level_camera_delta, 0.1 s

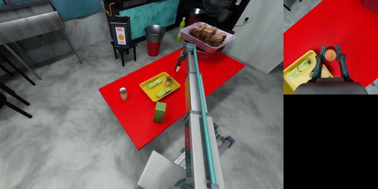R 372 706 937, 1 85 53, 100 0 -1, 25. Base. Camera 926, 0 81 59, 100 0 0

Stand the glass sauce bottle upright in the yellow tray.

R435488477500487500492 B500500500
